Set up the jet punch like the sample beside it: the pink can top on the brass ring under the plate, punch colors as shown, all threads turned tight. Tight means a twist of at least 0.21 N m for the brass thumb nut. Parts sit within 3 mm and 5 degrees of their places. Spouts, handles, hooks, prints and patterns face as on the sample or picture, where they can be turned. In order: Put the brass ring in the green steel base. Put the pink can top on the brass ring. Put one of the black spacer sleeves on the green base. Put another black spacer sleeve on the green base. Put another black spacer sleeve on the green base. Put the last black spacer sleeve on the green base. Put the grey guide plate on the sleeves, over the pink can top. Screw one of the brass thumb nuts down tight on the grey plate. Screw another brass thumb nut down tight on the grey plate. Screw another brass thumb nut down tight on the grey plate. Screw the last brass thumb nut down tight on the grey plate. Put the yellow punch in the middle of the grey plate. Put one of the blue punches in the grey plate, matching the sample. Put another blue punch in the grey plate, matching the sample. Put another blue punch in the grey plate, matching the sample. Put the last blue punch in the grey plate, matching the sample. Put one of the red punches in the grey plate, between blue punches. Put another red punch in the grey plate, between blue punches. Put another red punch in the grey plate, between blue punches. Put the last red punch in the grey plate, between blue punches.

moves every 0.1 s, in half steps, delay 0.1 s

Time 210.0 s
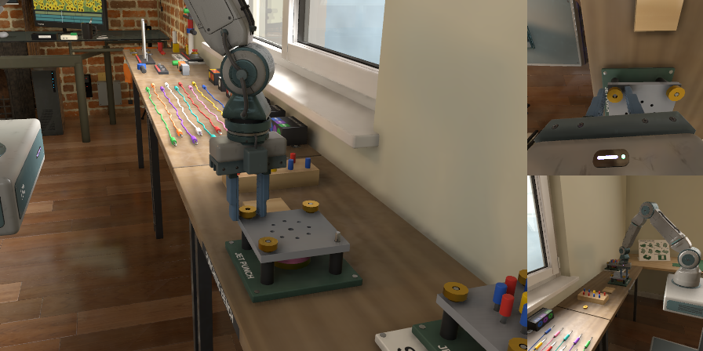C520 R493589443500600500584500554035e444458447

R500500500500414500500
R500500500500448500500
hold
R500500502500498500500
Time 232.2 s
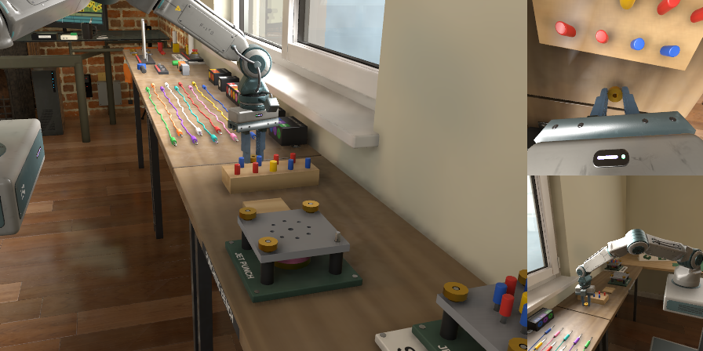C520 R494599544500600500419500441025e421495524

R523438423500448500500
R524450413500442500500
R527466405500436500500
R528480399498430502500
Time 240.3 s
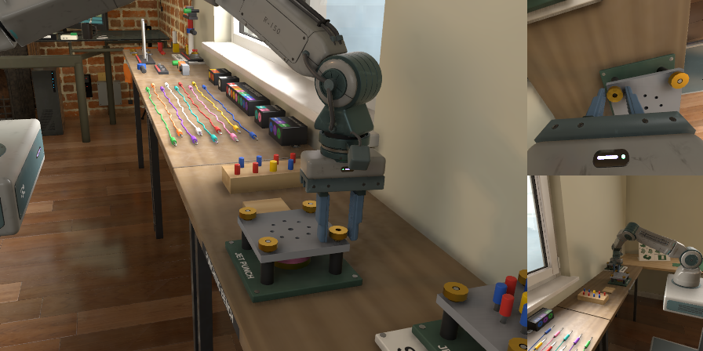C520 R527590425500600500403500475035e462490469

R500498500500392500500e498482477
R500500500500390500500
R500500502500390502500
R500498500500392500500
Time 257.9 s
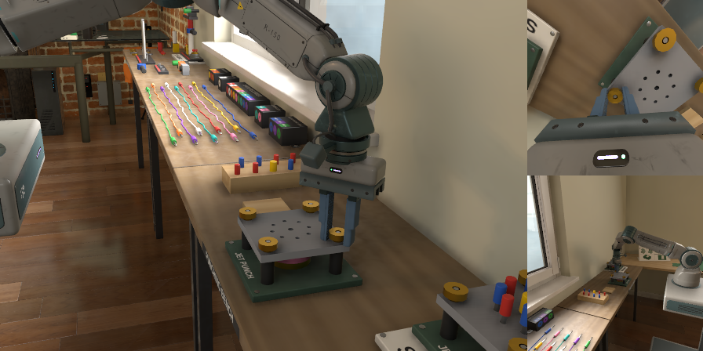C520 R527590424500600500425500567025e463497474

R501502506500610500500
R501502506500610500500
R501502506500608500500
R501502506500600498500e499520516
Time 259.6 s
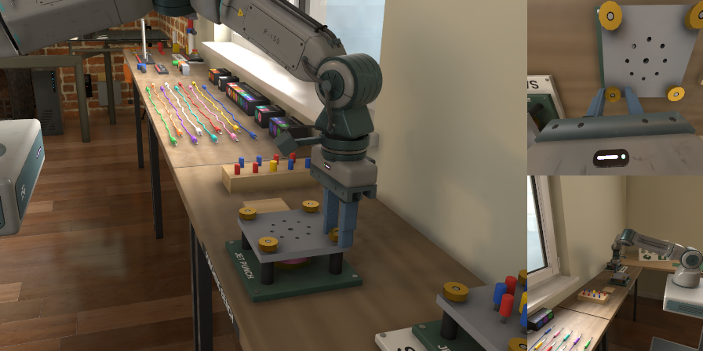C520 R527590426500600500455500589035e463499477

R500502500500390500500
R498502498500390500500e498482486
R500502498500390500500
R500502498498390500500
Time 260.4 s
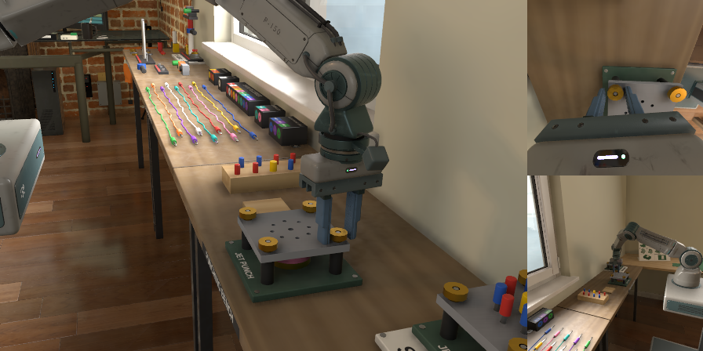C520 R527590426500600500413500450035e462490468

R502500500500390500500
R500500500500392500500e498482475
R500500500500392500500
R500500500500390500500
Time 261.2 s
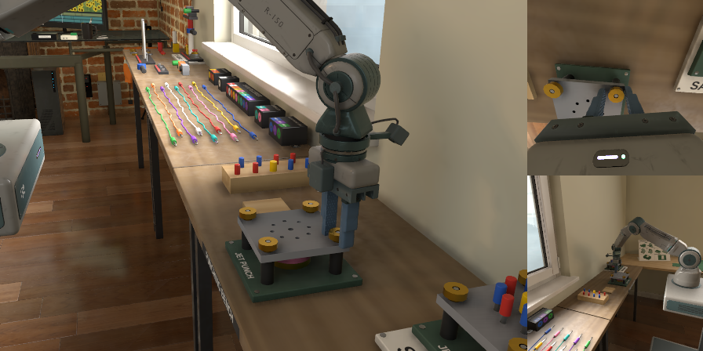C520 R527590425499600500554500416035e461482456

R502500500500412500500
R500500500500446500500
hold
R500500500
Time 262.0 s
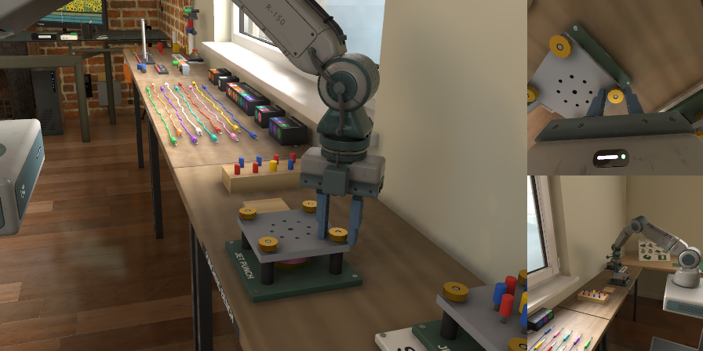C520 R527590425500600500592500462027e460480450

R498500502500588500500e503512533
R498500502500598500500
R498500502500600500500
R498502502500600500500
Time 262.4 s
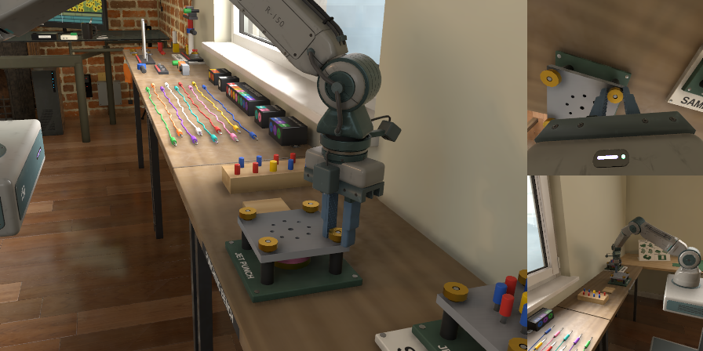C520 R528590425500600500556500417027e461482456

R496502501500602500500
R495502503500602500500e505518535
R495502503500602500500
R495502503502602500500
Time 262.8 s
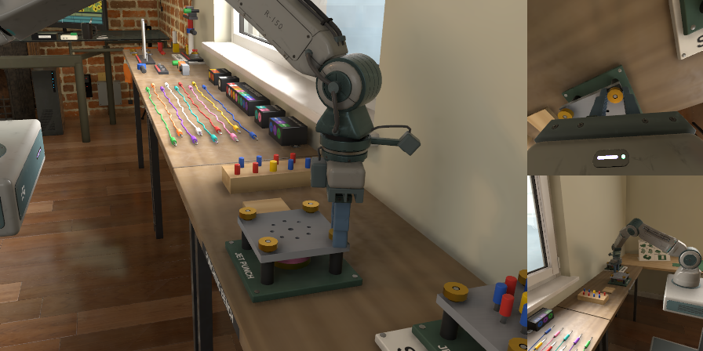C520 R528590425500600500476500403027e462486463

R497502506502602500500
R497502506502600502500e503526529
R497502506502600502500
R497502506502602500500
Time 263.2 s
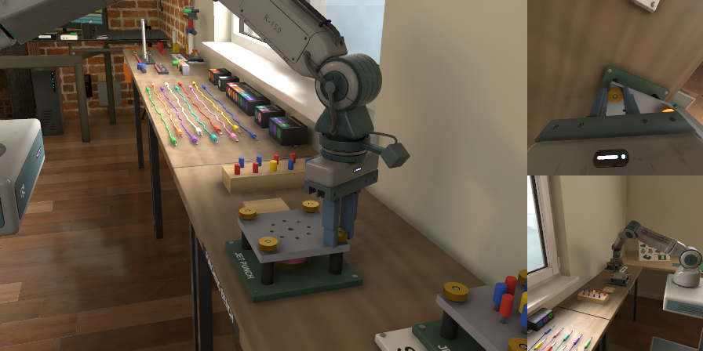C520 R527590424500600500417500445027e462491468

R497502506500602500500
R497502506500600500500
R497502506502594500500e502524523
R499502506502582500500
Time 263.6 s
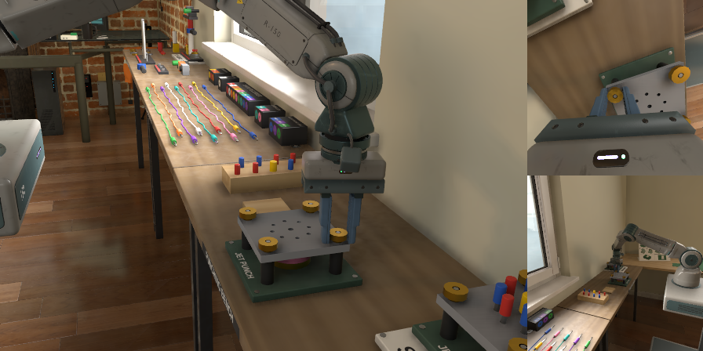C520 R527590424500600499401500515027e463495473

R499502506500550500500
hold
hold
hold
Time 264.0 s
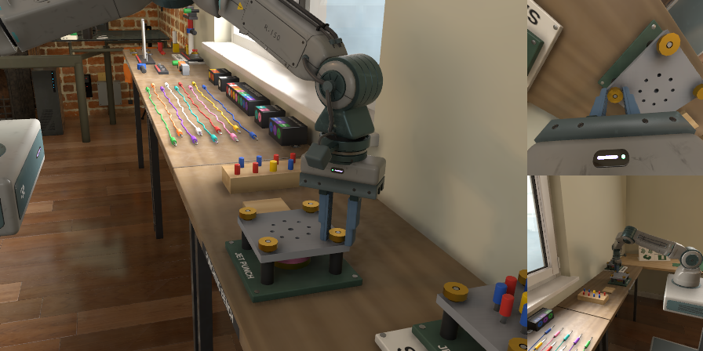C520 R527590424500600499410500543027e463496474

R499502506502534500500
R499502506502570500500
R499502506502584500500
R499502506500580500500e499518516
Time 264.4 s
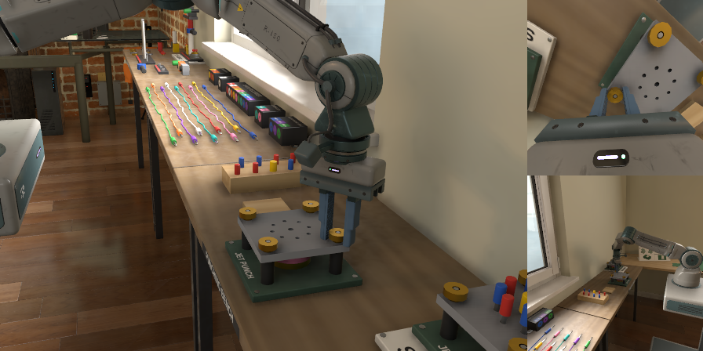C520 R527590424500600500429500570027e463498475

R499502506500550500500
R501502506500520500500
hold
hold
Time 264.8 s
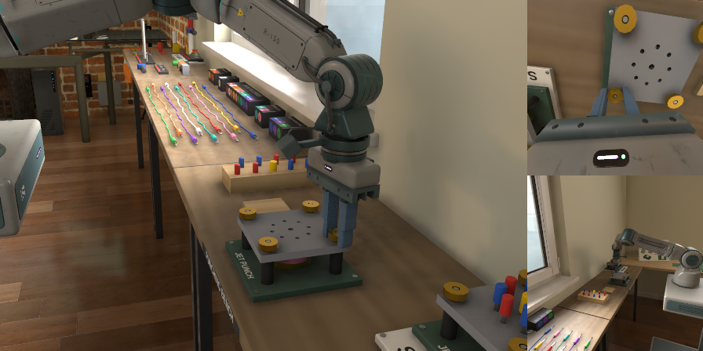C520 R527590424500600500453500588027e463500476

R501502506500528500500
R501504506500552500500
R501504506500540500500
hold
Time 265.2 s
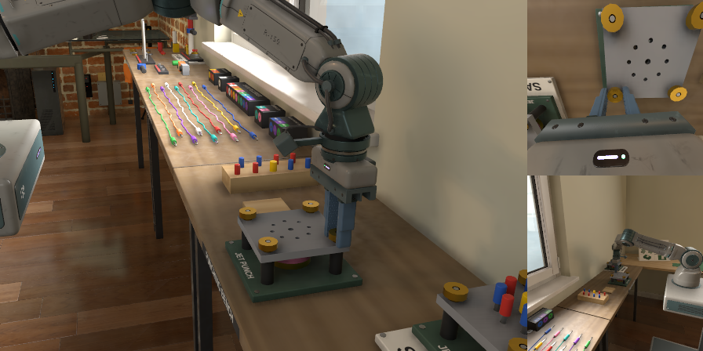C520 R527590425500600500470500596027e463500477

hold
hold
R499504506500534500500
R499504506500566500500e500516512
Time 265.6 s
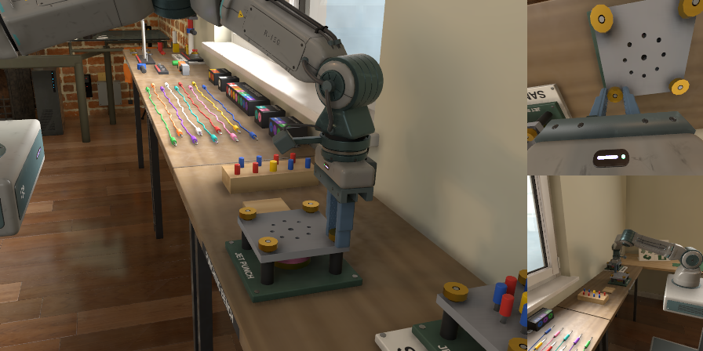C520 R527590425500600500477500597027e463501477

R497504506502580500500
R499504506502576500500
R499504506500548500500
R499504504500518500500
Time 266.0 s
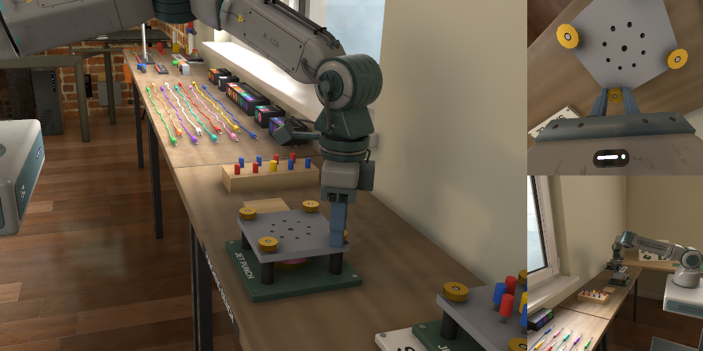C520 R527590425500600500532500595026e463503479

hold
hold
R499504506500502500513
hold
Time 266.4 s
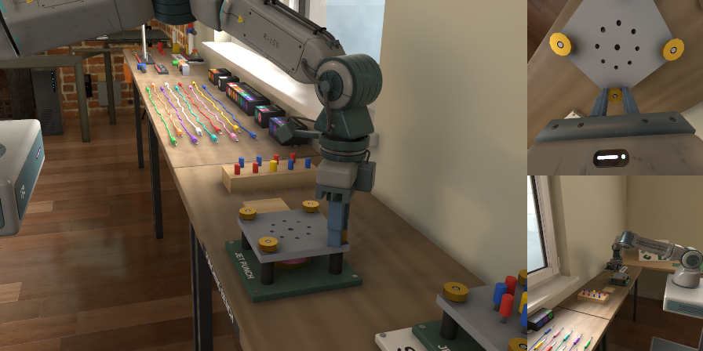C520 R527590425500600500535500594025e463503479

hold
hold
R500492502e499502504
R499474504
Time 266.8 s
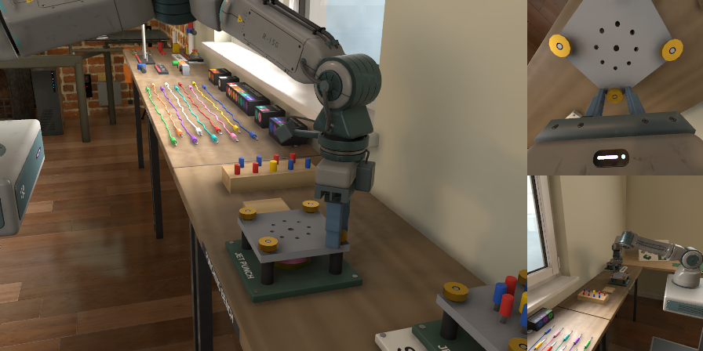C520 R527590425500600500536500593038e463503480

R498458512500494500500
R493452529500488500500
R488464553500480500500
R481480578500472500500
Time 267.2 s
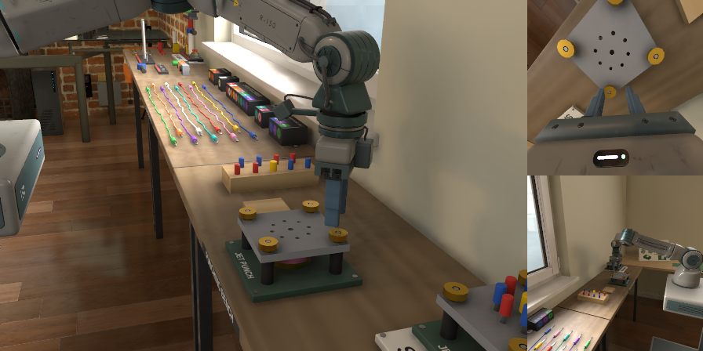C520 R526582430500600500530500595038e461499482

R477494594500466500494e462482563
R474500599500464502500e457486564
R474502601500462502500e456486560
R476500599500462500500e455484554
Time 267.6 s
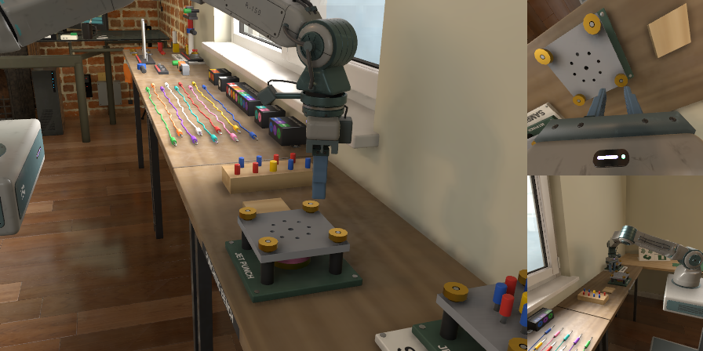C520 R521580452500600500502500600032e450493497

R476502599500462500500e453486551
R474506601500464500500e454490549
R476506601500464500500e457492544
R476508599500464500500e457494540
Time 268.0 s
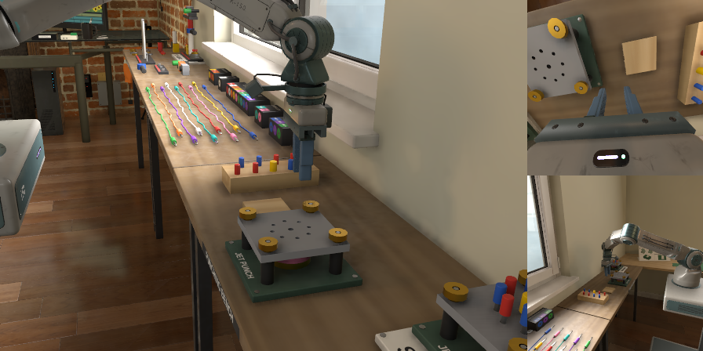C520 R515581474500600500475501597032e440491508

R476510599502462500500e459498538
R476510599502462500500
R476510599500464500500
R476510599500464500500
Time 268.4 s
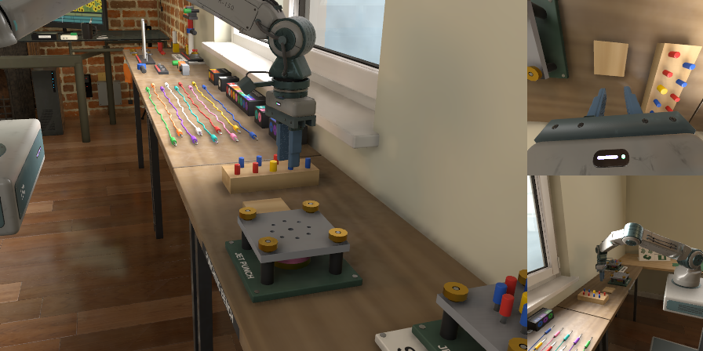C520 R511583492500600500452500588032e433490514

R476510597500464500500
R477512592500466500500e469512527
R480518576500472500500
R487522555500480500500
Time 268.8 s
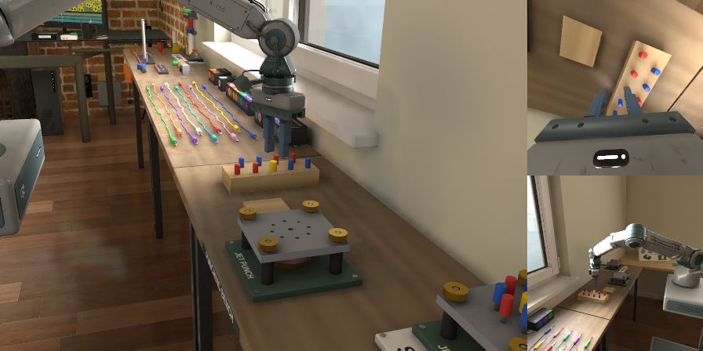C520 R506586512500600500431500572032e426491520

R493518529502488500500
R498510510
hold
hold
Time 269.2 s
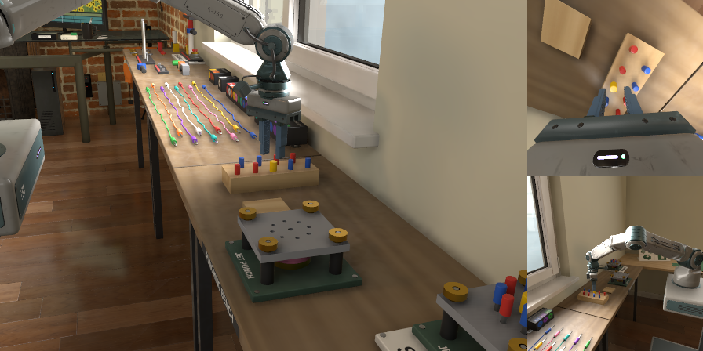C520 R505589518500600500426500567032e424494522

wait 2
R500508498
R501518496
R501528496
R500530498
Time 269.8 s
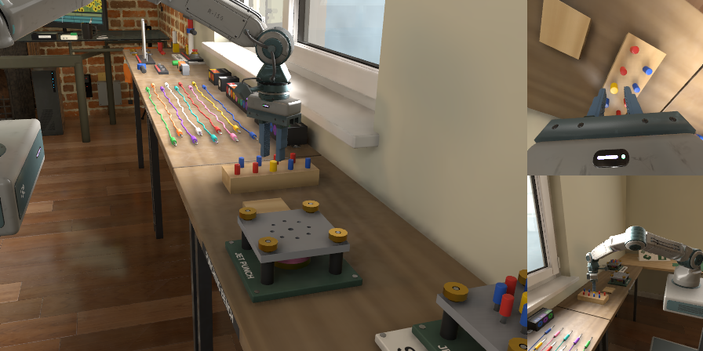C520 R505591517500600500426500567032e425495522

R500524500
R500512500
R498504500
hold
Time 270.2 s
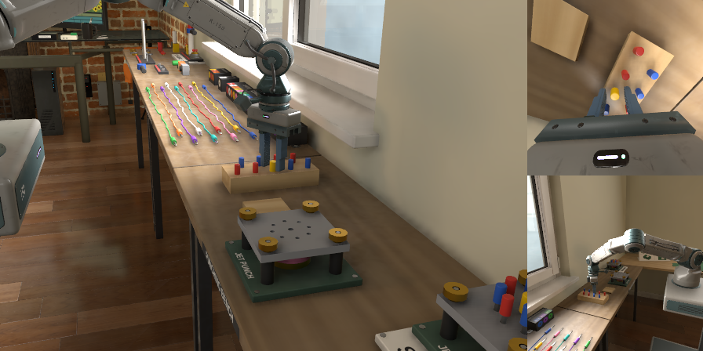C520 R505596517500600500426500567032e426497522

hold
R500500500500500500491
hold
hold
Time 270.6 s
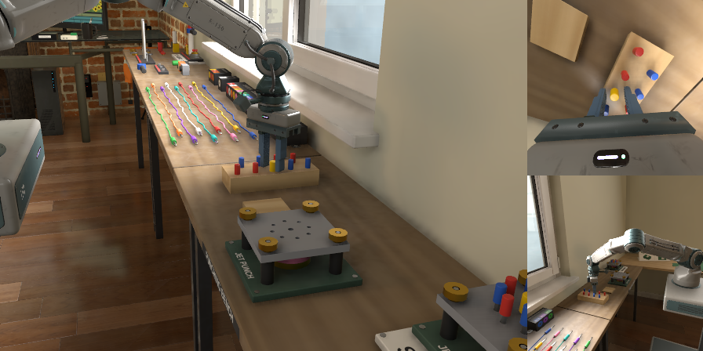C520 R505596517500600500426500567029e426497522

hold
R500500500500500500477
hold
hold
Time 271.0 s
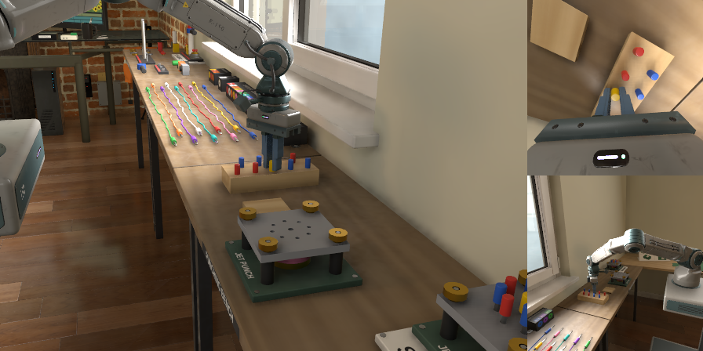C520 R505596517500600500426500567015e426497522

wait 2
R500494500
R500490500
R500482500
R500478500
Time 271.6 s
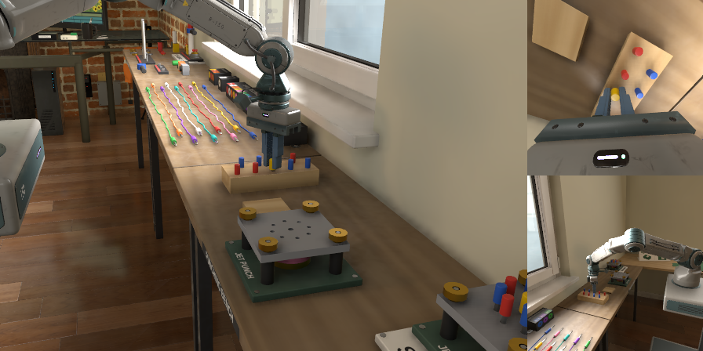C520 R505594517500600500426500567015e426496522

R500474498
R500472498e494492501
R500468500
R500466498
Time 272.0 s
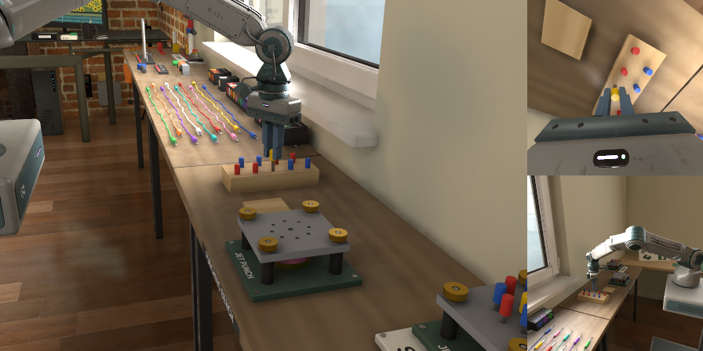C520 R505589517500600500426500567015e425494522

R502468488
R502472474
R503476446
R505480420
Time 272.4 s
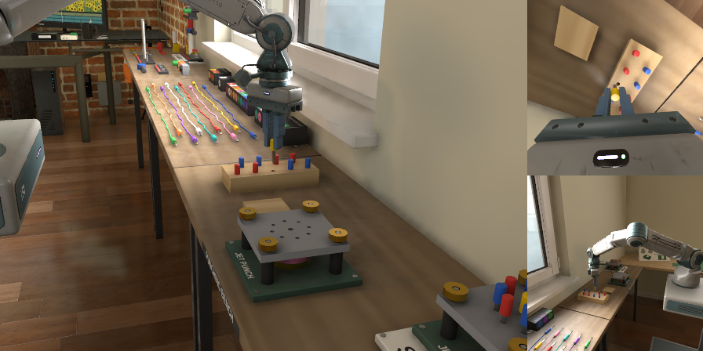C520 R505582512500600500426500567015e424488520

R507486404
R508490400e527484472
R508492398
R509492396
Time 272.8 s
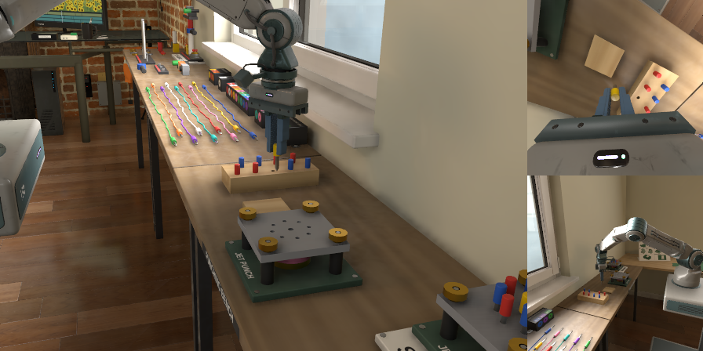C520 R506579493500600501426500567015e428484515

R507492394
R507494396
R508494398498502500500e535494461
R507494396e537498459
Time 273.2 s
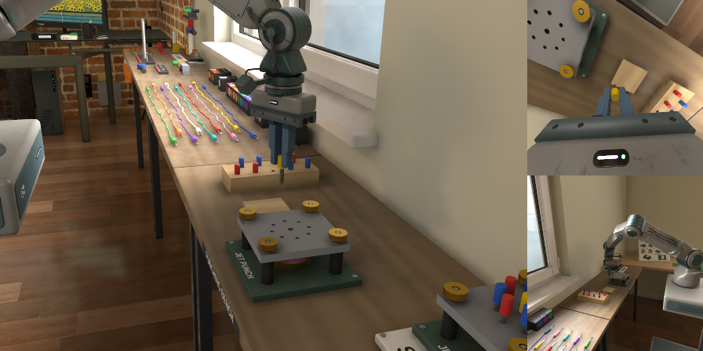C520 R508578468500600500426500568015e437480504

R507494396e538496453
R507494394e540498450
R506498398e541502448
R507504404e538506449
